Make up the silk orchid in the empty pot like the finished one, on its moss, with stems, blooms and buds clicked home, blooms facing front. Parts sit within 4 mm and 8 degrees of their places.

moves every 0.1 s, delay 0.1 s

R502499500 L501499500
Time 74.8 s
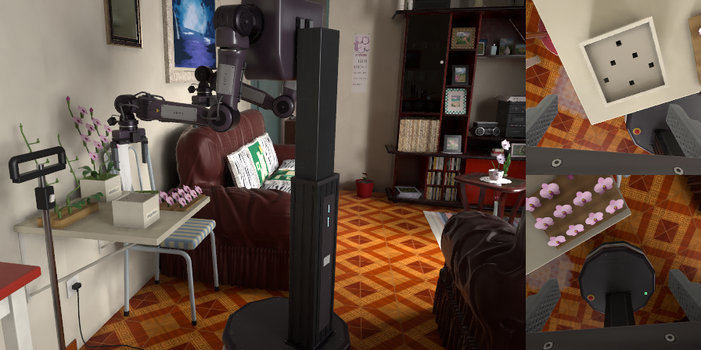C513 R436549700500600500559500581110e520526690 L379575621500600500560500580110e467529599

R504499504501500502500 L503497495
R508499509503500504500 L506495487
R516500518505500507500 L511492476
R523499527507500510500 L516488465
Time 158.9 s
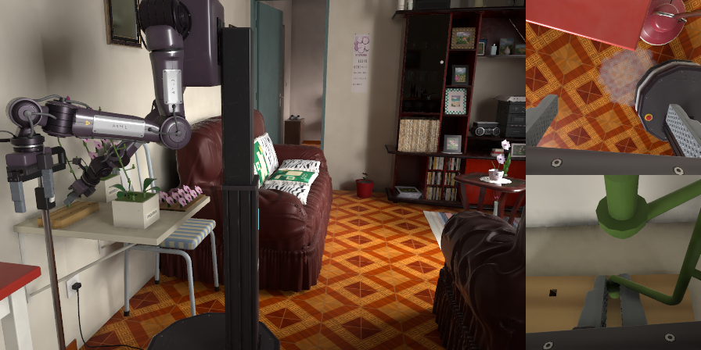C513 R303618648428569510514500599012e404523676 L363572491500600500504500600110e435534543

R501479501
R503477502
R513474509e511492529
R525472516e518488539
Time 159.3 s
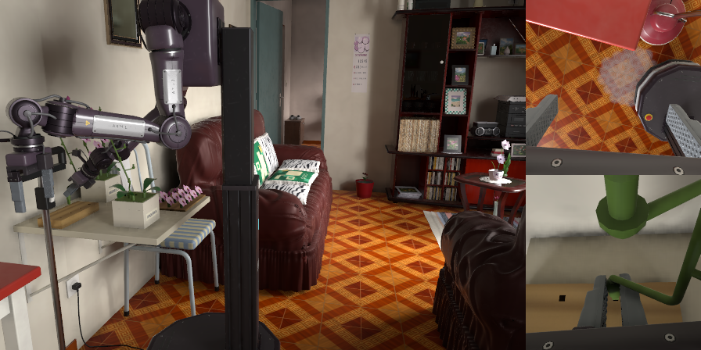C513 R306608649428569510514500599012e408521686 L363572491500600500504500600110e435534543

R537474520
R544478519
R548481516
R550483511
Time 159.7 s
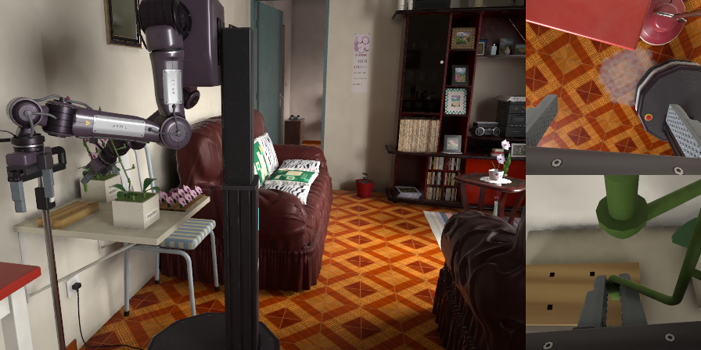C513 R324598658428569510514500599012e421514704 L363571491500600500504500600110e435534543

R551485504e521483523
R552486498e517485517
R551487492e516492510
R550487486500501501500e514499503
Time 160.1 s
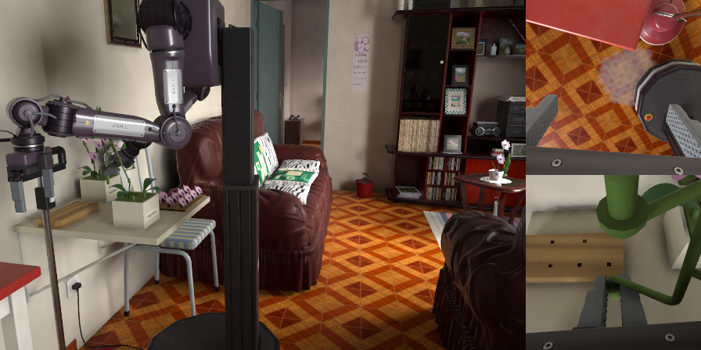C513 R346591657428569510514500599012e429507712 L363572491500600500504500600110e435534543

R549489478
R546491473
R542494467
R538498463
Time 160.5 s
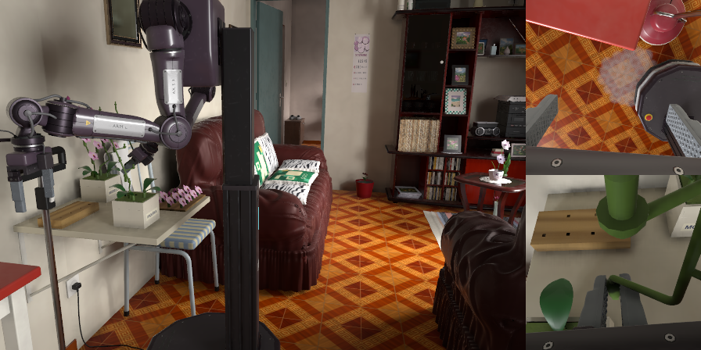C513 R366587646428569510514501599012e435513707 L363571491500600500504500600110e435534543

R531506464e518528466
R523514470e523523467
R513518482e520514476
R505518494e511506488
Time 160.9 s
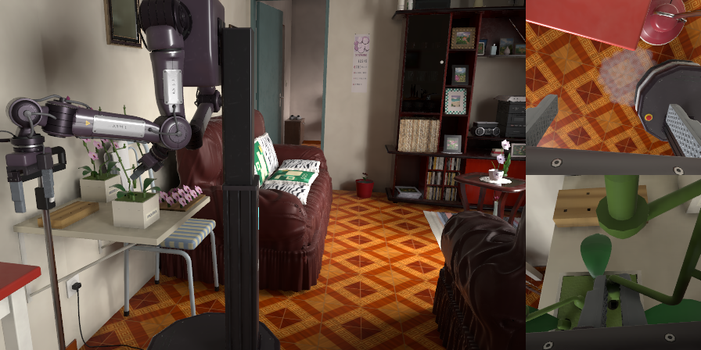C513 R376592633428568511515500599012e444523694 L363572491500600500504500600110e435534543

R501511500
hold
hold
hold
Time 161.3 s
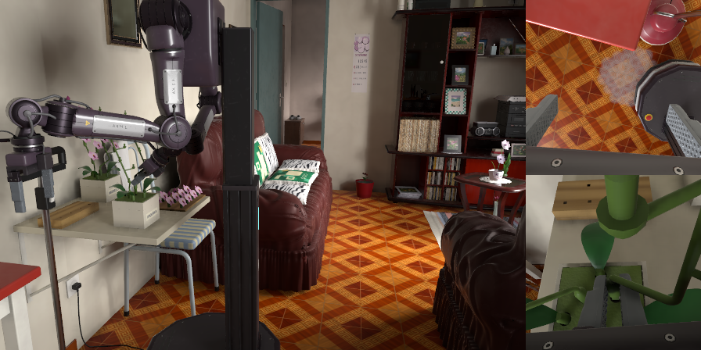C513 R376595633428569510515500599012e445523693 L363572491500600500504500600110e435534543

R501500500
R501502500
R500503500
R500504501501500500500
R500504501
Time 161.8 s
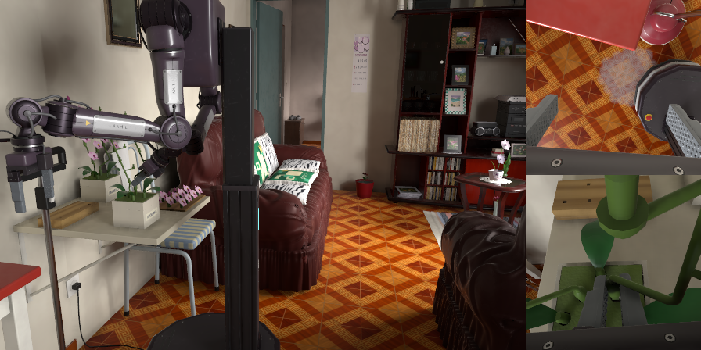C513 R376596633428568510515500599012e444523693 L363572491500600500504500600110e435534543

R500504500
R500504500
R501505500
R501505501
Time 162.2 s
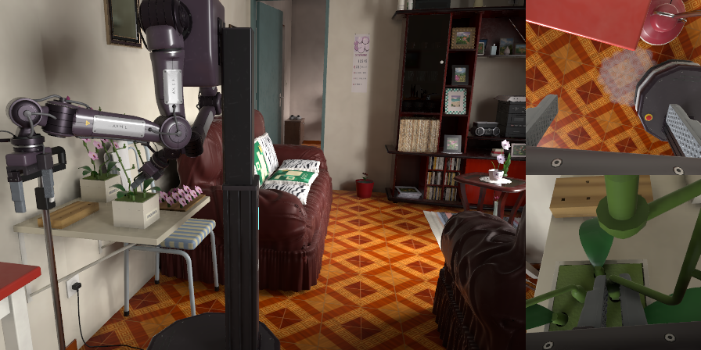C513 R376598633428568511515499599012e444524692 L363572491500600500504500600110e435534543

R501505501
R500504501
R501504500
R501504500
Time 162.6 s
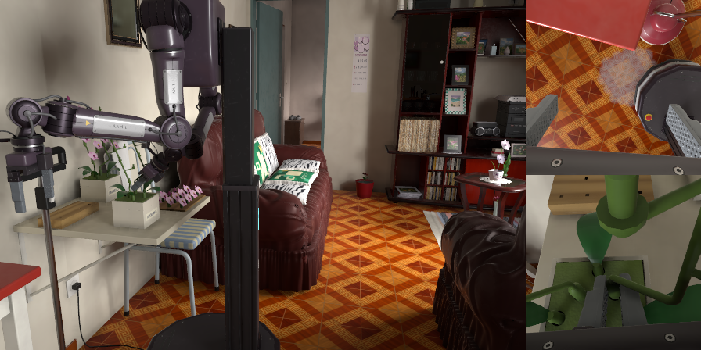C513 R376601633428569511515500599012e444524691 L363572491500600500504500600110e435534543

R501504500
R501504500
hold
hold
